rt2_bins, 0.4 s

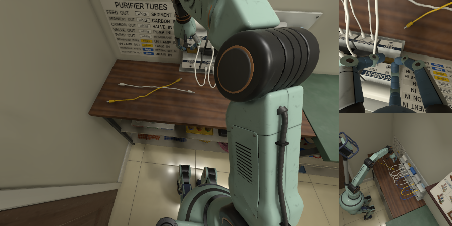R 619 193 230, 34 -15 -93, 41 91 0, 15, tips 0 -32 138, 7 3 145, -6 2 145. Base. Head 6 60. Camera 45 217 565, 49 5 -87, 10 -100 0

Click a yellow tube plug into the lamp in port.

0 127 158 57 131 135 79 235 128 128 128 128 128 128 128 128 128 128 128 128 128 128
